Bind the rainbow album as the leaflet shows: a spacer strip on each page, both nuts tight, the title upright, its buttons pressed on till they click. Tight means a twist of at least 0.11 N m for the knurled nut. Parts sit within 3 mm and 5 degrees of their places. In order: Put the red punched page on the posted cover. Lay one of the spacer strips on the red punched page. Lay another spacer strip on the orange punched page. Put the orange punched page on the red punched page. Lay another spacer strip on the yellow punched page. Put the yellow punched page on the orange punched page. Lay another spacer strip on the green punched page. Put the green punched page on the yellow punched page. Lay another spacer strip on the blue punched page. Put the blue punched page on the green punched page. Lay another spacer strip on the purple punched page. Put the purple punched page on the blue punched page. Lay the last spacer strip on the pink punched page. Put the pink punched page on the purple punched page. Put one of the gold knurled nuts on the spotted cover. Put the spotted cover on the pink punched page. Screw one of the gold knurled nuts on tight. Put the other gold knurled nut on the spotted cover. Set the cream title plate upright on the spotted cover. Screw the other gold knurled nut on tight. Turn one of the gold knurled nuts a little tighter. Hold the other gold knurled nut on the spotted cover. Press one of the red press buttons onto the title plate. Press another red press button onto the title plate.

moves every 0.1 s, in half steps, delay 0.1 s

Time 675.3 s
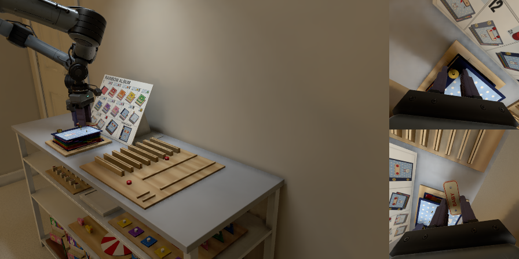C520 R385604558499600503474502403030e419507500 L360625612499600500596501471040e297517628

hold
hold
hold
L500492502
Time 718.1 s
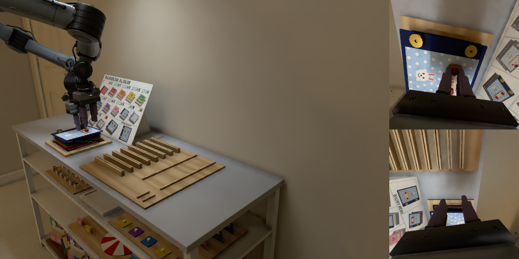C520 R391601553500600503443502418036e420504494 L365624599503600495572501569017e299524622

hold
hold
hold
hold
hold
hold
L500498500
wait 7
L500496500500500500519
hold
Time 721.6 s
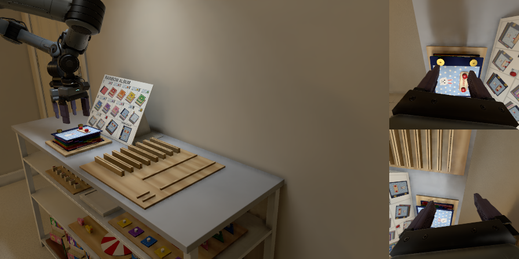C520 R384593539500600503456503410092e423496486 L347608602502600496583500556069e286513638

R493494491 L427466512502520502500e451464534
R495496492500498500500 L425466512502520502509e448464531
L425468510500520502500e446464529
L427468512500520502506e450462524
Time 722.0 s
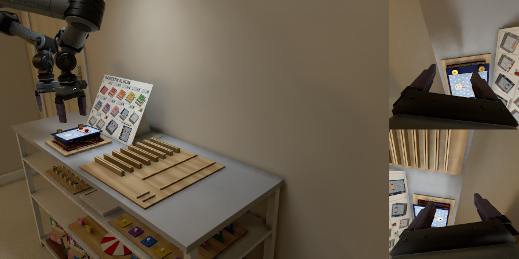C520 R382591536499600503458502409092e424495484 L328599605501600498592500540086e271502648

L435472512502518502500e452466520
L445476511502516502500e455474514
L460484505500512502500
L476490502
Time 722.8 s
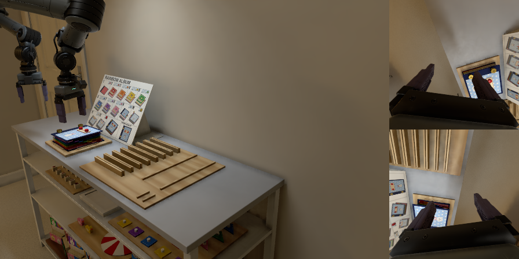C520 R382591537499600503458502409092e424495484 L312592607499600499597501526092e260495651

hold
hold
hold
hold
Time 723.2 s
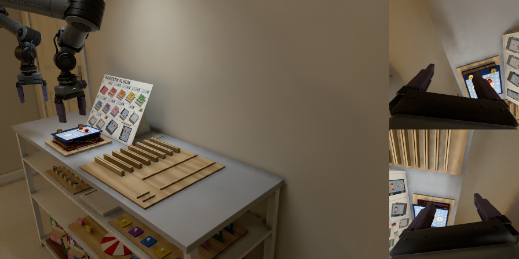C520 R382591537499600503458502409092e424495484 L312592607499600499597501526092e260495651

hold
hold
hold
hold
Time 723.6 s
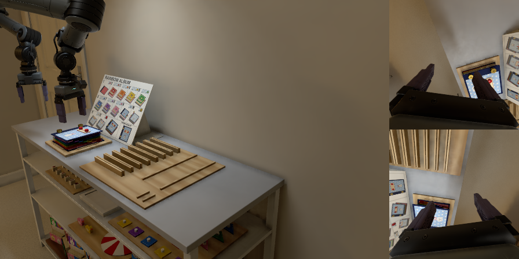C520 R382591537499600503458502409092e424495484 L312592607499600499597501526092e260495651

done
